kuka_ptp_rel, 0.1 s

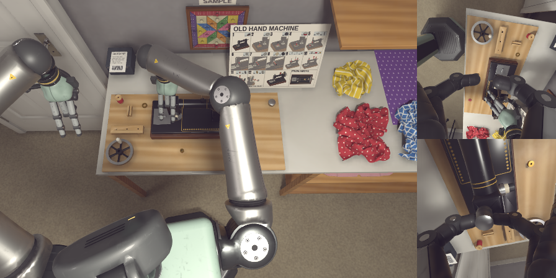R joints 111 6 -122 66 -73 31 -13, 631 -84 226, -3 -3 -100, -95 32 2, 16, tips 0 -20 129, 23 94 136, 0 14 129, -23 93 137. L joints 146 21 -133 90 -75 51 -40, 544 197 438, -1 1 -100, 100 -9 -1, 16, tips 0 17 129, 23 -103 129, 0 -16 130, -23 -102 129. Torso joints 766. Base. Camera 88 -142 1199, 34 -5 -94, -17 -99 -1

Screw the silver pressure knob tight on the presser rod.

R: PTP_REL {A1 0.17, A2 -0.39, A3 -0.46, A4 -0.30, A5 0.20, A6 0.30, A7 11.03}
R: GRIP(1.9)
R: SET_index({index_x 0.0, index_y -1.6, index_z 0.4})
R: SET_ring({ring_x 0.0, ring_y -2.0, ring_z 0.4})
L: GRIP(16.1)
